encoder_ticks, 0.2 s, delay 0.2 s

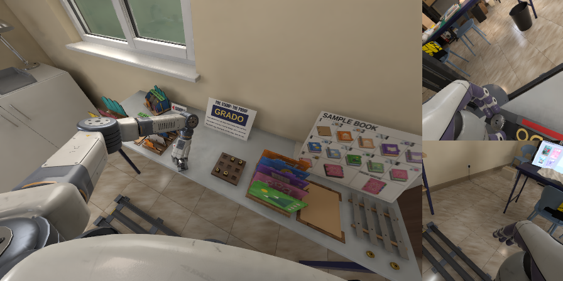R joints 13 133 -96 117 -105 44 10, -47 -681 955, 1 -38 -92, -100 -2 0, 96, tips 15 -12 123, 21 106 124, 4 106 125, -13 107 122, -28 104 102. L joints 69 31 -94 72 95 -102 -150, 483 230 804, 0 0 -100, 98 -22 0, 28, tips 15 -25 124, 24 -68 125, 7 -69 126, -10 -41 58, -22 -41 53. Torso joints 720. Base. Head 10 50. Camera 126 12 1427, 63 11 -77, 17 -99 0
2197,3560,952,3385,848,2551,2162,96,15,-12,123,21,106,124,4,106,125,-13,107,122,-28,104,102,2834,2405,974,2867,3134,883,338,28,15,-25,124,24,-68,125,7,-69,126,-10,-41,58,-22,-41,53,720,0,0,2048,2156,2618

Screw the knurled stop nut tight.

2198,3558,951,3384,847,2551,2163,96,15,-12,123,21,106,124,4,106,125,-13,107,122,-28,104,102,2769,2509,1081,2876,3280,1050,722,28,15,-25,124,24,-68,125,7,-68,125,-10,-40,63,-22,-40,58,721,0,0,2048,2155,2618
